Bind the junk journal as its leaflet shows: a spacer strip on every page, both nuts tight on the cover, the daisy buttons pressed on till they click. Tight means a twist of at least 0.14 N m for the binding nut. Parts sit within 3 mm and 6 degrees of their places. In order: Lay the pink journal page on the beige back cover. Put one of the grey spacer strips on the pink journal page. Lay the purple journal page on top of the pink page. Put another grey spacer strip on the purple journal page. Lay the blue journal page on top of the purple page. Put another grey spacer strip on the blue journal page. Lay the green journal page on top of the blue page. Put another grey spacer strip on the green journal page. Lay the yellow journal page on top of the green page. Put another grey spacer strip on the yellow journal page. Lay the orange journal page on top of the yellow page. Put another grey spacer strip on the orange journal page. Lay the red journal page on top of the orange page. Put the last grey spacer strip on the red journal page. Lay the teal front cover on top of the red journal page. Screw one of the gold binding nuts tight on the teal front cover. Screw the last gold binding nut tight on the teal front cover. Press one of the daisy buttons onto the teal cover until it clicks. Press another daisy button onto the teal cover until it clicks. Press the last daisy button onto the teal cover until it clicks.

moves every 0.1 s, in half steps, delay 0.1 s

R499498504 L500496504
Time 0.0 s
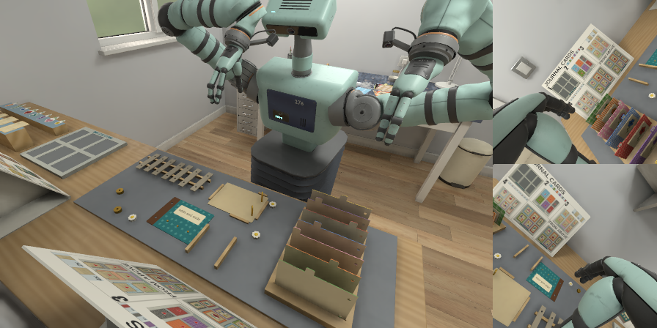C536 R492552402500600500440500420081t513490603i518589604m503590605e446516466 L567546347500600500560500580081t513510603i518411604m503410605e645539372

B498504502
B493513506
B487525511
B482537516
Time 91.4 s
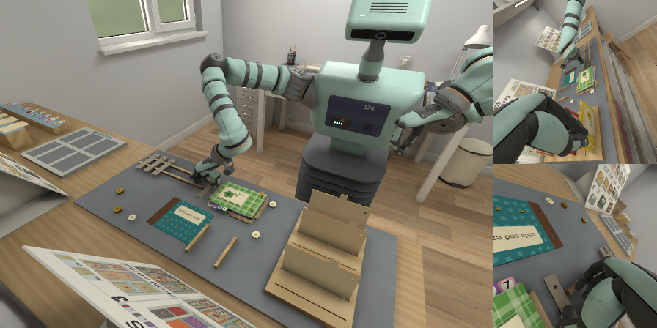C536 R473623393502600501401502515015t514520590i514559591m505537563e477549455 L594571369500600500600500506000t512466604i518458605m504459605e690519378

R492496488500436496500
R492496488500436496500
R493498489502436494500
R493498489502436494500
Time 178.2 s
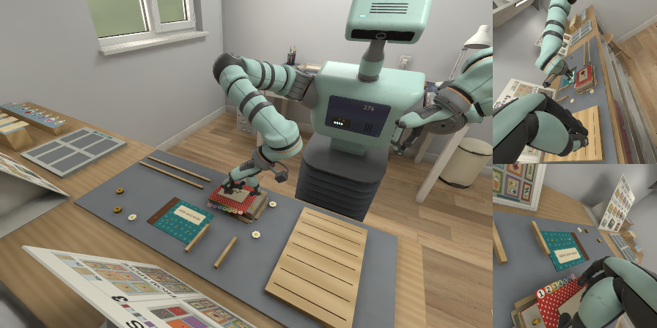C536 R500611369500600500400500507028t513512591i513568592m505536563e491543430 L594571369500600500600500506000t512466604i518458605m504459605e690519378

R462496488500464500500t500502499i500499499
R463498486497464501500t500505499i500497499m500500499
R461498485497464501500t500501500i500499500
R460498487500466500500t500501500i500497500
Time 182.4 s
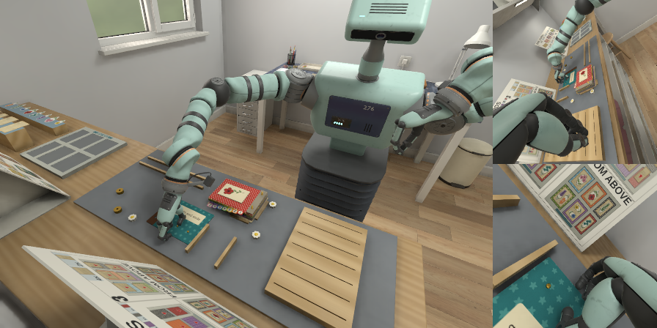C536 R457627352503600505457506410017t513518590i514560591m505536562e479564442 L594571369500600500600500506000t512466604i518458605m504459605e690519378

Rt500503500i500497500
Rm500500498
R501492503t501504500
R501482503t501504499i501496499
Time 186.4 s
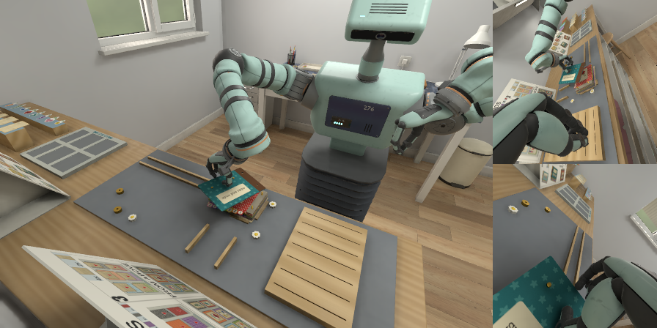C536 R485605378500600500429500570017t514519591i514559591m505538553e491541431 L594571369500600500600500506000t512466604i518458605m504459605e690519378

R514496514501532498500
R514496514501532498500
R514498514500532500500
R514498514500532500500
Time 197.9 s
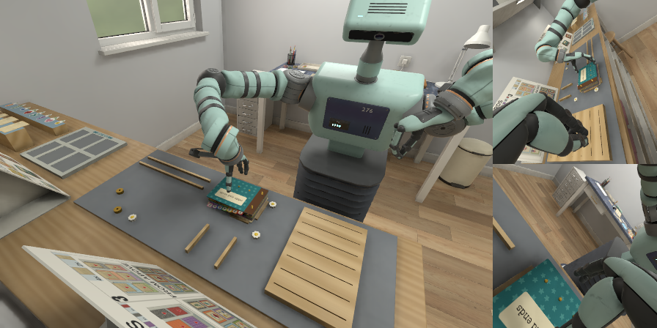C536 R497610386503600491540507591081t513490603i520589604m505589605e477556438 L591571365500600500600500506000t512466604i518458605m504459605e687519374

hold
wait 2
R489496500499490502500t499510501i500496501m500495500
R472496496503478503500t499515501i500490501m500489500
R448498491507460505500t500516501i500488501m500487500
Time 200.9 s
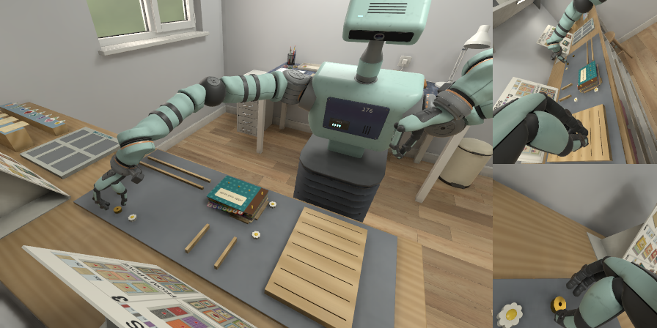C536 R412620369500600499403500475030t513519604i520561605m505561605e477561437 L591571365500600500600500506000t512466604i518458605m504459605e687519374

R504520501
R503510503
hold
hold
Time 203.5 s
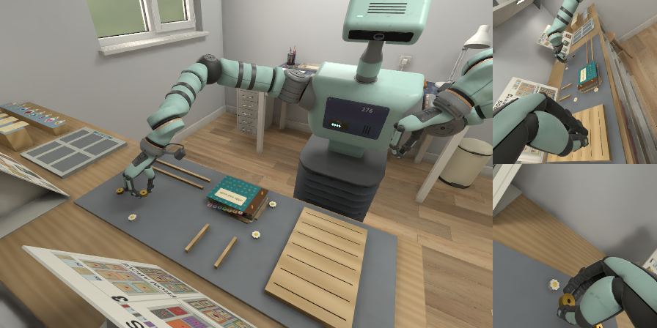C536 R436610372498600499420498440014t513525604i520551605m506552605e472549458 L591571365500600500600500506000t512466604i518458605m504459605e687519374

R608500513501460498500
R606498513501460498500
R603498511503462499500
R598500512503462499500
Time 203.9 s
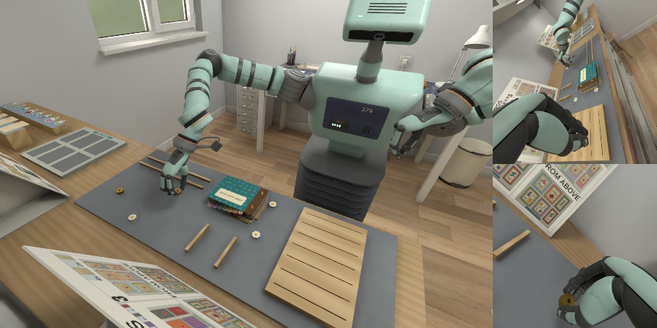C536 R456610374498600499438498422014t513525604i520551605m506552605e472548466 L591571365500600500600500506000t512466604i518458605m504459605e687519374

R594500512501462498500
R590498511501462498500
R590498511501460498500
R590500511501460498500
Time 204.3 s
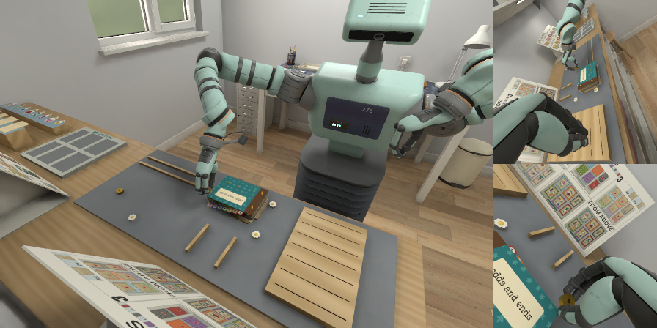C536 R479610376498600499466498406014t513525604i520551605m506552605e472547469 L591571365500600500600500506000t512466604i518458605m504459605e687519374

R590500511501462498500
R590500511501462498500
R592502511503462499500
R592504511503464499500
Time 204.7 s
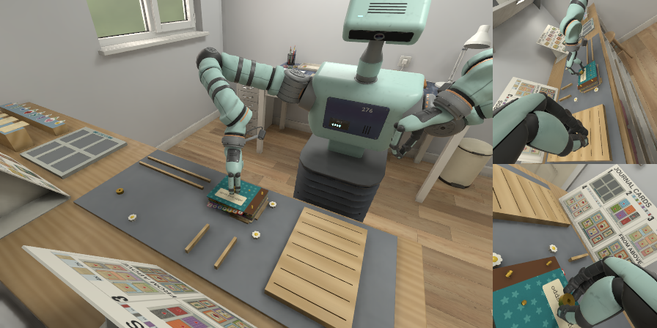C536 R499611378498600499494499400014t513525604i520551605m506552605e472547468 L591571365500600500600500506000t512466604i518458605m504459605e687519374

R580506509500472500500
R559506507498482499500e504498472
R532502506501492498500e503498482
Re501500492
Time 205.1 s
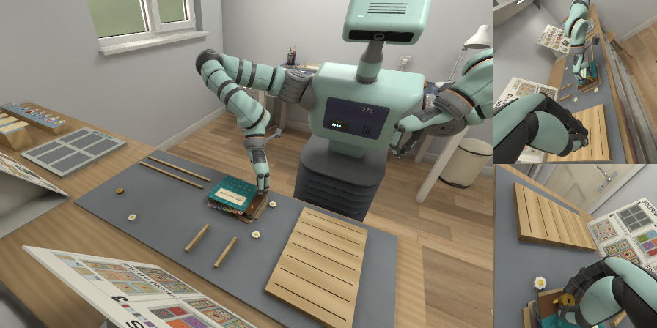C536 R515612380498600499515499401014t513525604i520551605m506552605e472547462 L591571365500600500600500506000t512466604i518458605m504459605e687519374

hold
R501498503
hold
R500498500501498498500
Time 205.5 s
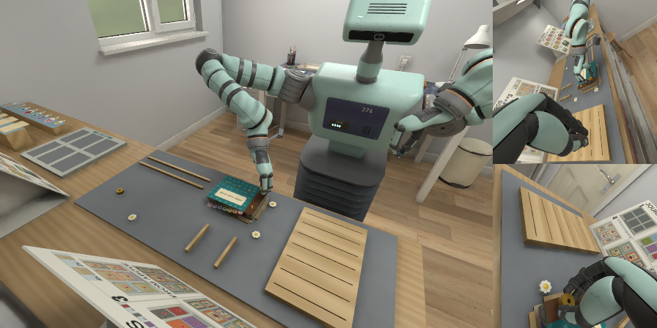C536 R517613380499600500516500401014t513525604i520551605m506552605e473547461 L591571365500600500600500506000t512466604i518458605m504459605e687519374

R496498499
R497500501
R499502502
R502504501
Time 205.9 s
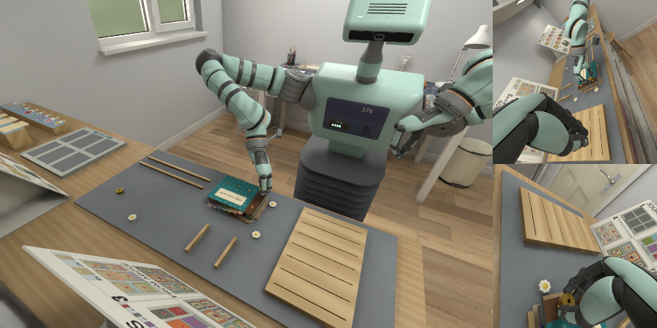C536 R516613380500600500517500401014t513525604i520551605m506552605e472547462 L591571365500600500600500506000t512466604i518458605m504459605e687519374

R502504501
R501502503
hold
hold
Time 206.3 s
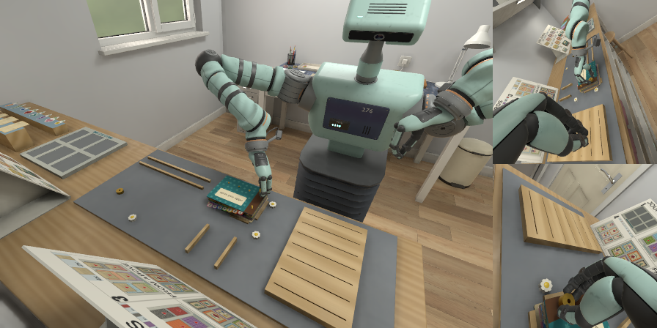C536 R516614380500600500516500401014t513525604i520550605m506552605e472547461 L591571365500600500600500506000t512466604i518458605m504459605e687519374

hold
R501502503 L498502499499502502500
R499504502500508500500 L497508497
R499504502500546500500 L494516493500504504500
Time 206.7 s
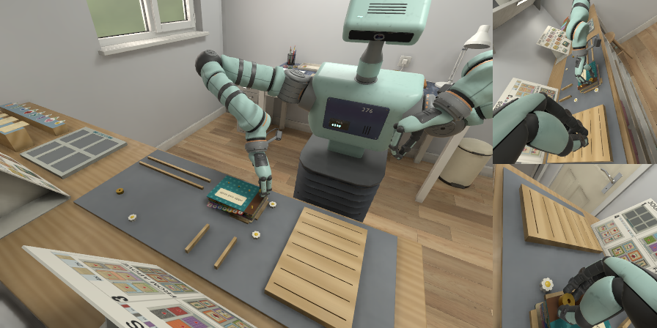C536 R516615380500600500516500401014t513525604i520550605m506552605e472548461 L591572364499600500600501505000t512466604i518458605m504459605e687519374

R502500501500588500500 L490522492502504507500
R502498501500606500500 L487528489501506509500
R502498501500610500500 L484532485500508511500
R502500501500612500500 L482534485500508511500
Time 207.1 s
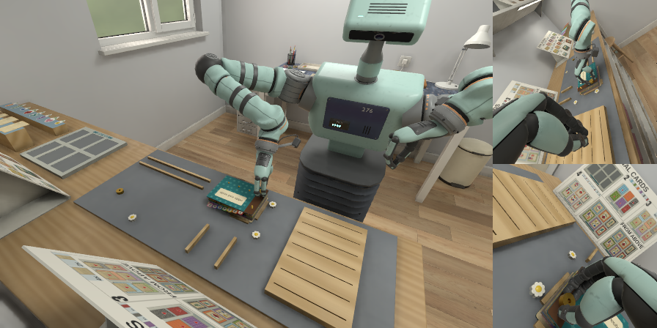C536 R516615380501600500454501411014t512525604i520550605m506552605e474549452 L588578362494600501600506501000t512466604i518458605m504459605e685521371

R502498501499612502500 L482534485500508511500
R502498501501610503500 L484534485500508511500
R502500501502610501500e553492417 L484534485500506511500
R501498503502610501500 L484534485500506511500e489532468
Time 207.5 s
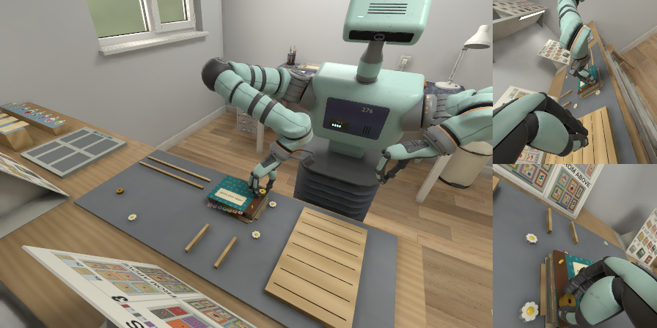C536 R516615380501600500403501475014t512525604i520550605m506552605e482547432 L583586358487599502599513495000t512466604i518458605m504459605e682524366

R501498503501610503500t504511497i499496499 L484534485500508511500
R503500503502610501500e533508457 L482534485500508511500
R502498501502610501500 L482534485500508511500
R502498501500610500500 L482534487500508511500
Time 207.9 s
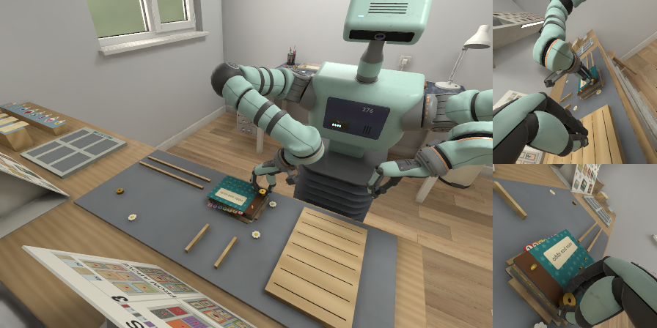C536 R516615380501600500411501546014t513525604i520551605m506552605e490547420 L580593355480598504598520490000t512466604i518458605m504459605e679531360

R501498503500610500500 L482534487500508511500
R499498502500610500500i499493498m499494498 L482536487500506511500
R502500501501610498500e478554513 L484534485500506511500
R501500503501610498500 L484534485500508511500e484542479
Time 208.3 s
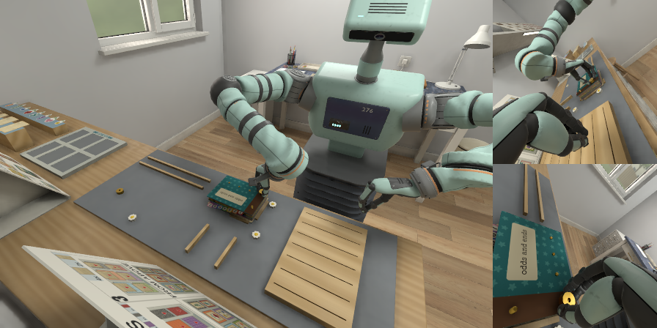C536 R516615380500600499485500599014t514526604i521551606m505552605e489556418 L575602351472596506595529484000t512466604i518458605m504459605e676539354

R499498502500608500500t501509498i498493498 L483532487500508511500e477528481
R499498502500608500500 L488518493e481514488
R501498503501602498500 L496504500e489504494
R499498502499566497500
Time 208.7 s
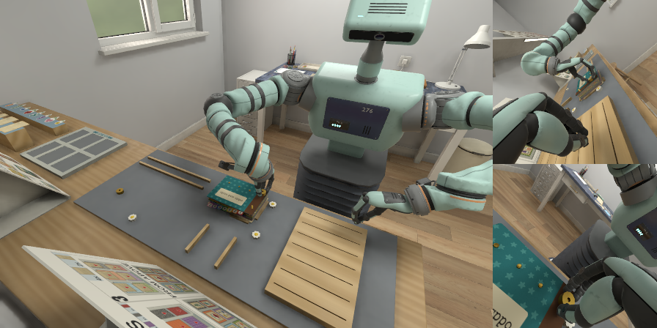C536 R516615380499600500553501585014t514526604i521552606m505552605e482571426 L572608348467594508592534480000t512466604i518458605m504459605e673545351

hold
R502498501500504500500 L502498501
Rt501508497i499495498m500496498
hold
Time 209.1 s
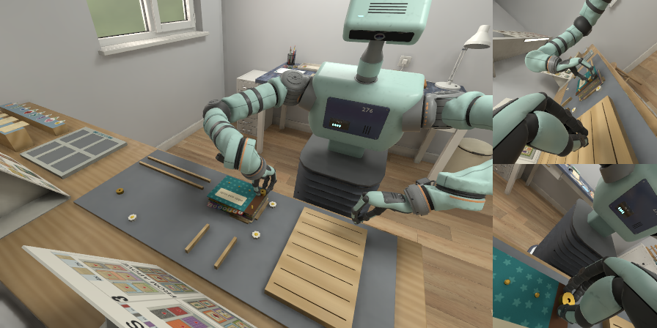C536 R516615380500600500575500566014t513525605i521551606m505551605e480578431 L572608348467594507592534480000t512466604i518458605m504459605e673545351

Rt500507498
R501498503498520499500t500509497i498494498 L501498503499498502500
R502498501500558500500m500495498 L504502501499492502500
R500498500500582500500t501510497 L504508501499486502500
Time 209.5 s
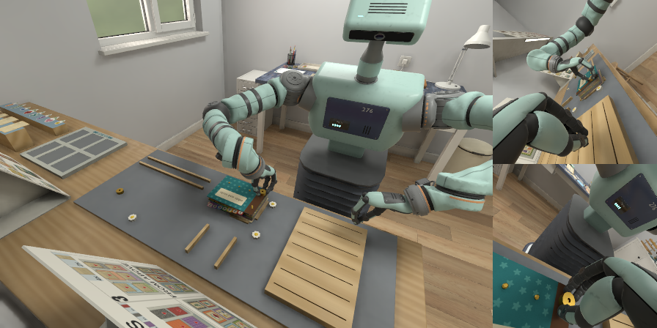C536 R516615380500600500579500561014t513525604i521551605m505551605e480580432 L572608348466594507592534481000t512466604i518458605m504459605e673545351

R499498502498590499500i499493498 L503512499499480504500
R499498502500592500500e501574554 L503514499500474506500
R500498500501592498500 L504516500499474508500
R502498501501590498500 L504522500500476506500
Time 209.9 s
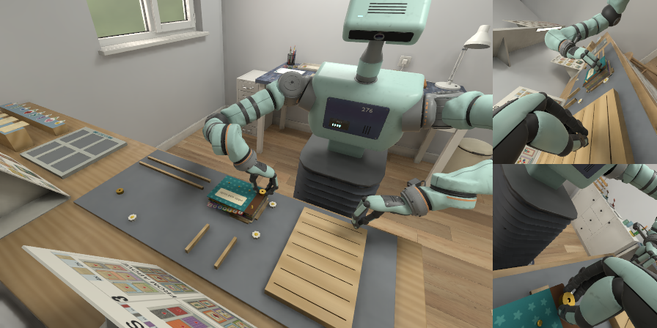C536 R516615380500600500600500491014t513525604i521551605m505551605e479595444 L572612348462593501593538497000t512466604i518458605m504459605e674545351

R501498503500590500500e508530524 L503528499500482504500e485502494
R499498502500590500500e516550538 L503526499499488504500e483504494
R499498502499590497500 L501520503
R502498501499590497500 L501516503
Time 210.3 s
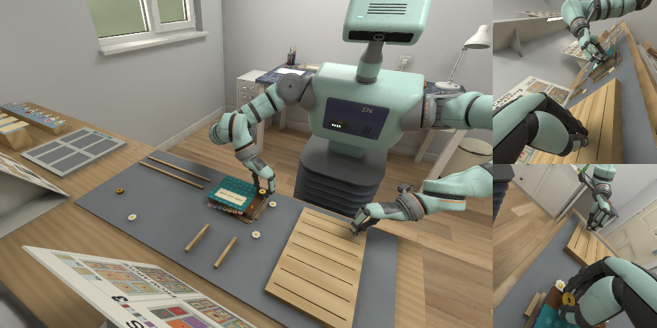C536 R516615380500600500571500430014t513525604i521551605m505551605e481607454 L572618347459591496591541508000t512466604i518458605m504459605e672546351

R502498501500590500500 L501512503
R502498501500570500500 L501508503t501492497i499507497m500502498
R502498501500534500500 L500508500t503480490i498516492m501507496
R500498500 Lt505471481i497523486m501512493
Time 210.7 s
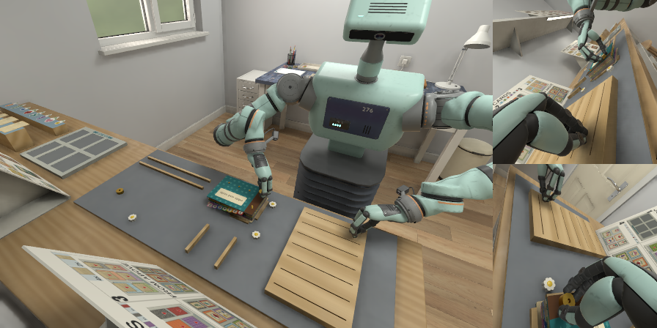C536 R516615380500600499522499403013t513525604i521550605m505551605e483612457 L573619347459591496591541508000t512463603i518458605m503459605e672547350

Lt505471481i497523486
hold
Lt506474483i498519489
Lt506474483
R500498500 Lt506473483i497519488
hold
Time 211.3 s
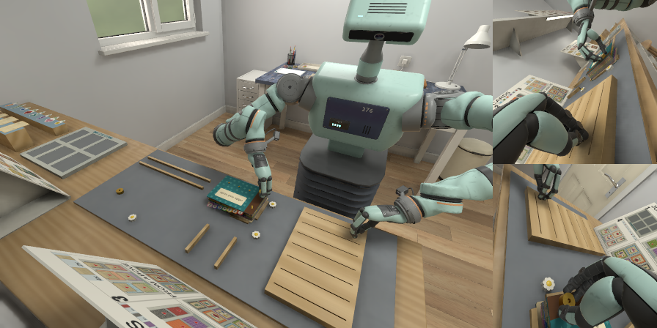C536 R516615380500600500521500402013t513525604i521550605m505551605e483612457 L573620347459591496591541508000t511460601i517462604m503460604e671547350

hold
Rt500505499i499497499m500498499
Rt499500500i500499500m500499500 Lt505479488i498514492m501508496
Rt500499500i500501500m500501500 Lt503486493i499509496m500505498
Rt500499500i500502500m500502500 Lt502494497i500504499m500503500
Rt500498500i500503500m500503500 Lt501502499i502499500m501500501
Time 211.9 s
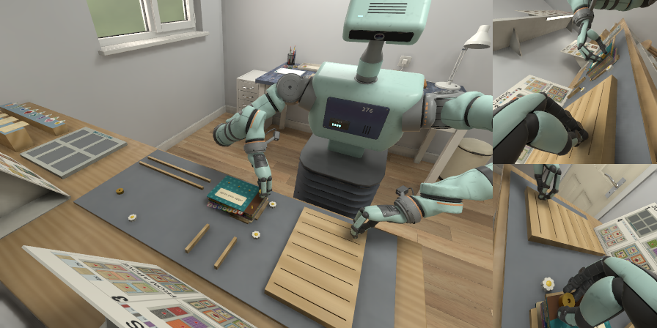C536 R516615380500600500521500402016t512523604i521552606m505552605e483612457 L573620347459591496591541508000t510459602i516461604m502460604e671547350

Rt500497500i500503500m500503500 Lt501504500i503498500m501499501
Rt500495500i500507500m500505500 Lt502491495i500507497m501503499
Rt500497500m500505500 Lt504478488i498516492m501507496
Rt500499500i499504500 Lt505472483i496520489m501510495
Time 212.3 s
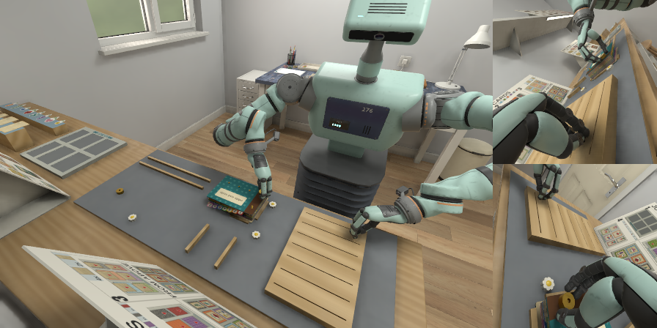C536 R516615380500600500521500402022t512520604i521555605m505555605e483612457 L573620347459591496591541508000t511461601i520460604m503460604e671547350

Rm501502500 Lt505475484i496516490
Lt506478486i498517489
R500494500 Lm501511494
R500490500
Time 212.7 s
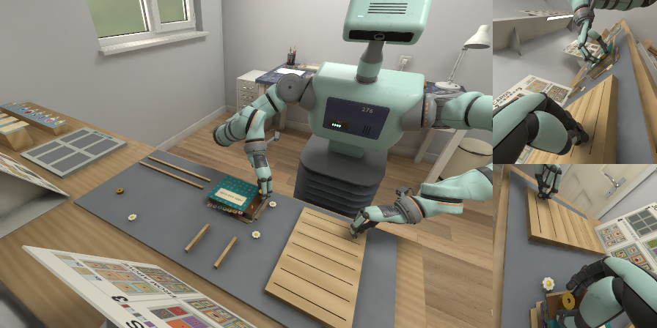C536 R516615380500600500521500402027t512519604i520559605m505559605e483612457 L573620347459591496591541508000t512455599i517466602m504460604e671547350

R502490501
R502492501502476501500 Lt504482489i499513492m500509495
R502494501502432501500 Lt503489495i500508495m500507497
R500496500500402500500e494482483 Lt501496500i501503497m499504499
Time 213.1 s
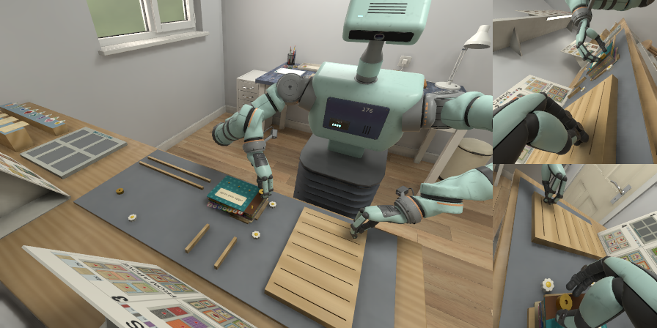C536 R516614380499600501536501407027t512519604i520559605m506559605e482610456 L573620347459591496591541508000t512455599i517466602m505460604e671547350

R499496502499392497500 Lt500503502i502498500m499501500
R500498500501390498500 Lt500509504i502495502m501499501
R500498500500392500500
R502496501500392500500 Li500497501
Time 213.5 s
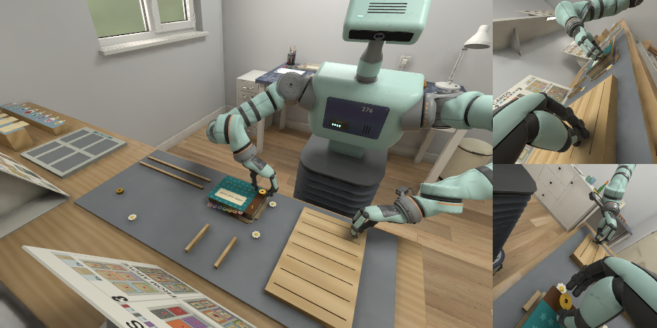C536 R516614380500600501593500462027t512519604i520559605m506559605e480603451 L573620347459591495591541508000t512456601i520462603m503460604e671547350

R502496501500392500500e500426432 Lt498508503i501498501
R500496500498392499500
R500496500498390499500 Lt498508502
R500496500499390502500
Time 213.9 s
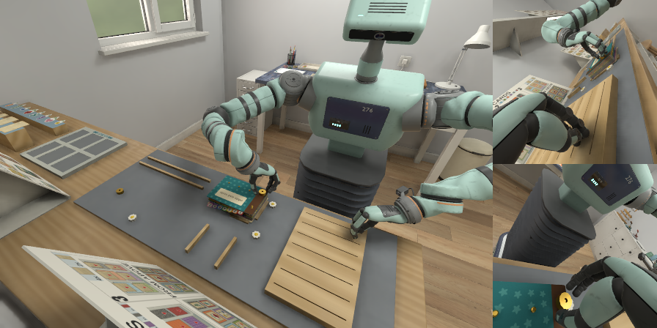C536 R516614379500600500591500542027t512519604i520559605m506559605e479586437 L573620347459591495591541508000t512456601i520461604m503460604e671547350

R502496501499392502500 Lt497508502i501498501
R502498501500392500500
R501498503500392500500 Li502498501
R501496503499390502500
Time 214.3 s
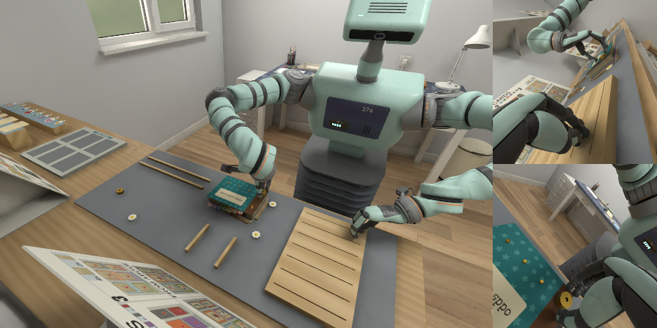C536 R516614379501600500531500595027t512519604i520559605m506559605e484566424 L573620347459591495591541508000t512457601i520461604m503460604e671547350

R501498503497388501500 Lt496508502
R502498501500390500500e528448483 Li501498501
R502498501500390500500
R499498502500390500500 Lt496507502m500499501
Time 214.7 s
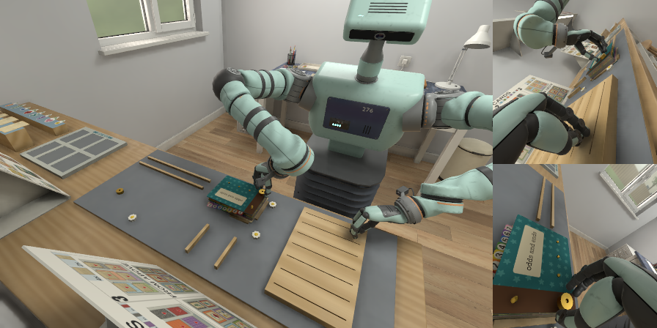C536 R516614379500600500459500591027t512519604i520559605m506559605e491551418 L573620347459591495591541508000t512457601i521461604m503460604e671547350

R499498502500392500500
R501498503500392500500
R501496503500392500500e478476536
R501496503498392499500
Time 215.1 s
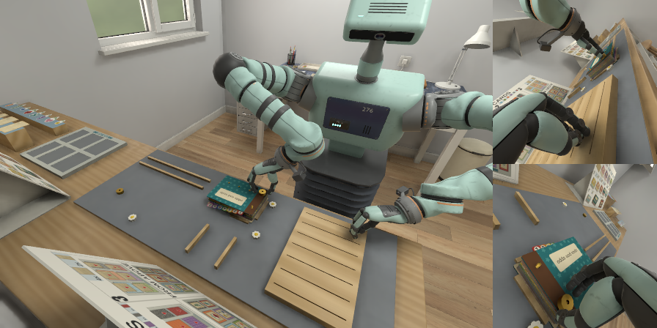C536 R516614379500600500402500520027t512519604i520559605m506559605e492541421 L573620347459591496591541508000t512457600i521460604m503460604e671547350

R500498500498394499500
R499498502500394500500
R501498503501392498500
R499498502501392498500
